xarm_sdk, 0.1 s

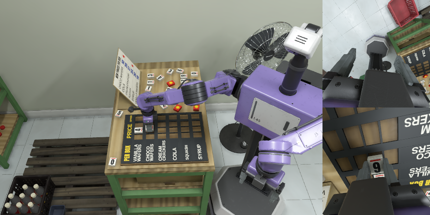R 344 -535 63, 0 0 -100, 76 65 0, 33. L 500 100 404, 0 0 -100, 0 -100 0, 94. Base. Camera 984 149 1262, -49 -45 -75, -64 77 -5
right.set_servo_cartesian([343.8, -535.1, 62.8, 179.9, 0.0, 130.6])
right.set_gripper_position(296)
left.set_servo_cartesian([500.2, 100.3, 403.5, 180.0, 0.0, 0.0])
left.set_gripper_position(850)
base.move(0.0, 0.0, 0.0)

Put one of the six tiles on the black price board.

right.set_servo_cartesian([343.0, -533.5, 49.7, 179.9, 0.0, 130.1])
right.set_gripper_position(206)
left.set_servo_cartesian([500.1, 100.2, 403.8, 180.0, 0.0, 0.0])
